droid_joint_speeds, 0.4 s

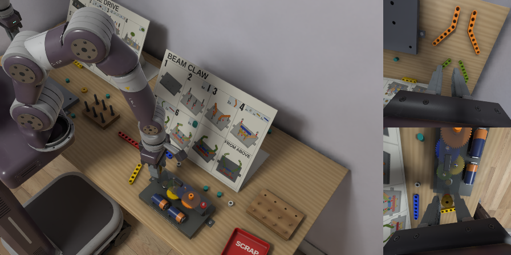R joints 55 13 40 112 -2 15 -160, 224 -426 98, -1 -1 -100, -96 -30 1, 32. L joints 39 7 37 113 0 23 -39, 287 372 137, 0 0 -100, -1 100 0, 23. Torso joints 646. Base. Camera -176 -881 1029, 49 40 -78, 64 -77 0

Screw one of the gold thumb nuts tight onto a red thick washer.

[-0.01, 0.00, 0.00, 0.00, -0.01, 0.00, -0.01, 1.00, 0.00, 0.00, 0.00, 0.00, 0.00, 0.00, 0.00, 0.75, 0.000, 0.000, 0.000, 0.000]
